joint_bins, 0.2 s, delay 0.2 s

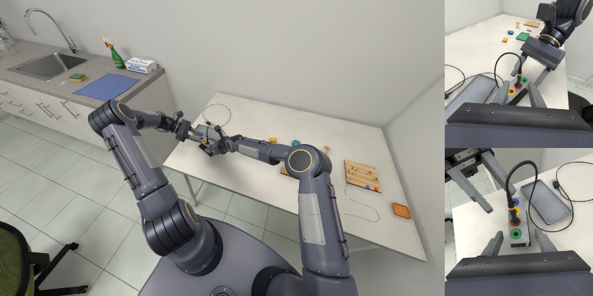R joints -31 82 23 62 -32 15 -17, 491 350 64, 19 68 -71, 96 -27 0, 68. L joints 57 44 15 76 32 73 -128, 479 411 119, 36 -78 -50, -91 -42 0, 40. Torso joints 528. Camera 40 40 735, 55 30 -78, 48 -88 0

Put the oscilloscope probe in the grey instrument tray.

128 128 128 127 128 129 128 12 125 130 129 131 129 122 128 93 128
